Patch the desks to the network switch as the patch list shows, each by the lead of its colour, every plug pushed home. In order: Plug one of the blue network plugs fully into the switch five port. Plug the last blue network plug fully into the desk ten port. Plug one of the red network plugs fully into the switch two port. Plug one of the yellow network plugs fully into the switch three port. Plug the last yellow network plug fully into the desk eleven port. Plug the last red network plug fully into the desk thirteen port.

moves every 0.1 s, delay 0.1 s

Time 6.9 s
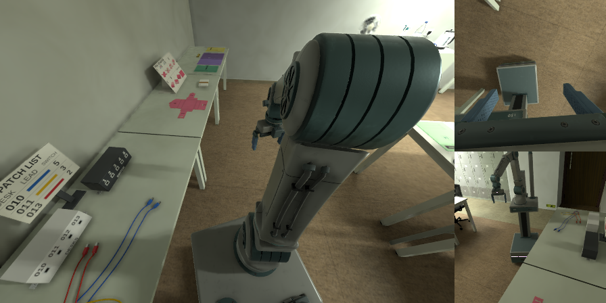C549 R543619361500600500596500528110e528518283

B529503587
B529503589
B529504590
B529504590
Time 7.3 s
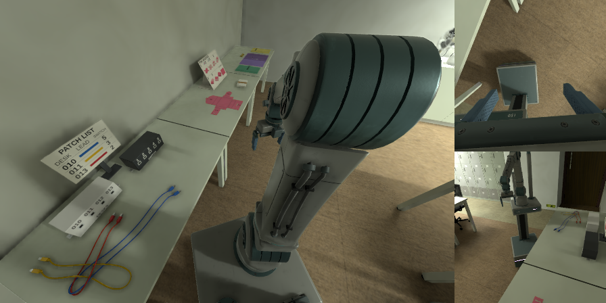C549 R543619361500600500596500528110e528518283

B530504588
B529503585
B529503584
B528503583
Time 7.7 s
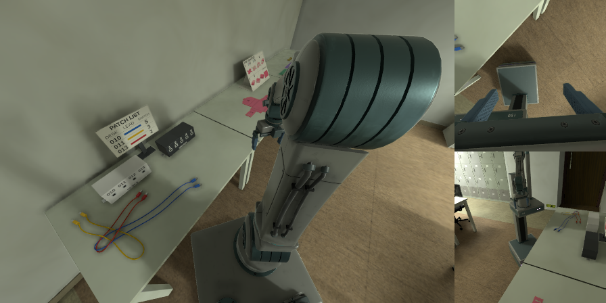C549 R543619361500600500596500528110e528518283

B528503582
B526503579
B525503576
B524503572
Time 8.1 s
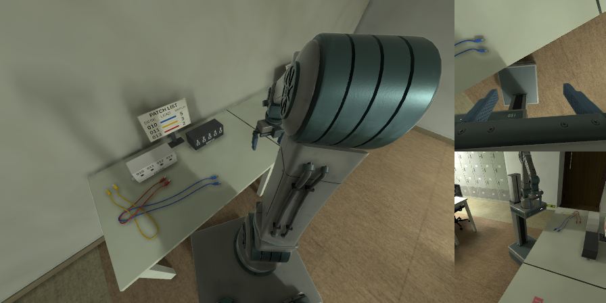C549 R543619361500600500596500528110e527518285

B523503568
B522503563
B520503559
B518502554
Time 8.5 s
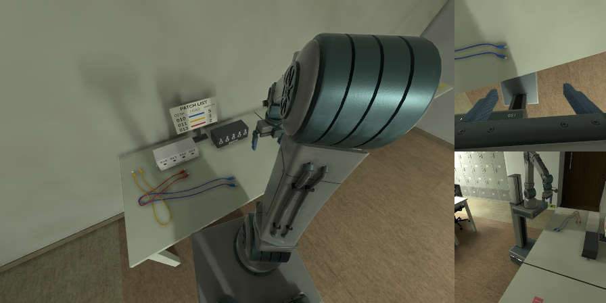C549 R543619361500600500596500528110e528518284

B516502549
R501500500 B515502544
B513502539
B511502532
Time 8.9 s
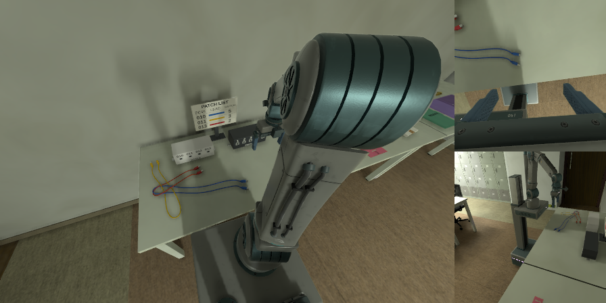C549 R543619361500600500596500528110e528518284

B508502525
B506502520
B504502514
R501500500 B503502509
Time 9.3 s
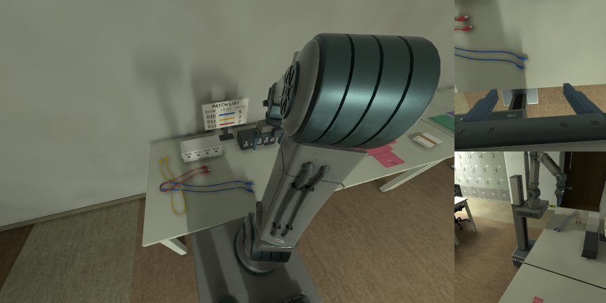C549 R543619361500600500596500528110e527518285

hold
hold
hold
hold
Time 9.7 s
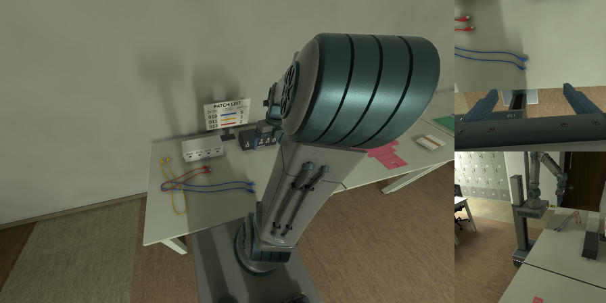C549 R543619361500600500596500528110e527518285

hold
R500506500500505500460 B500500500
R499514500500512500460
R498525500501523500460
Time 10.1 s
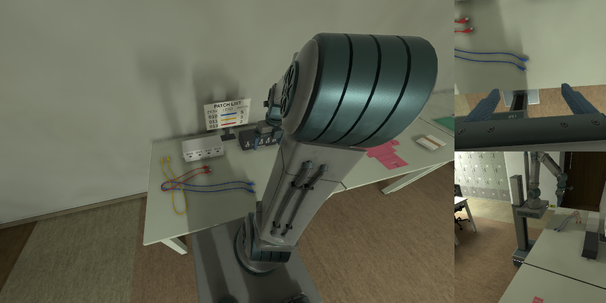C549 R543620361500600500597500523089e527518286

R498534500502532500471
R497541499502537500500
R497543499502539500500
R497544499501540500500
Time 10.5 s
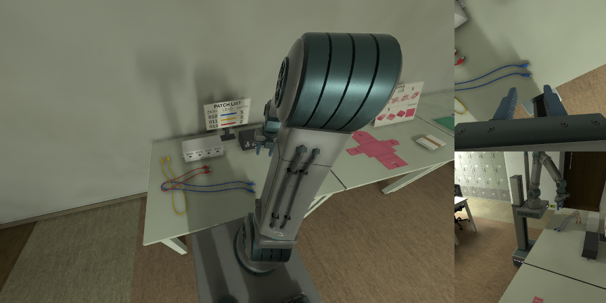C549 R542635361501600502597500477045e527520292

R497544499501540500500
R497544500502540499500
R497543500502540498500
R496543499501540499500
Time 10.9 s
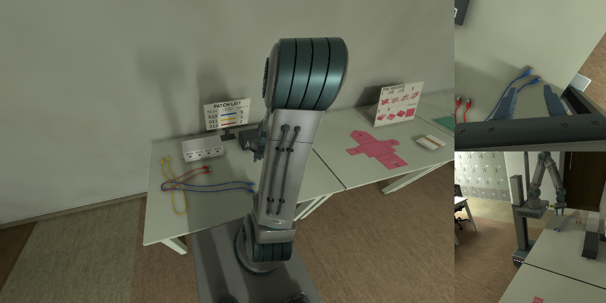C549 R541654361503600503569500427045e526523306

R496543499501540499500
R497544499501540499500
R497544499500539498500
R496545499500536498500
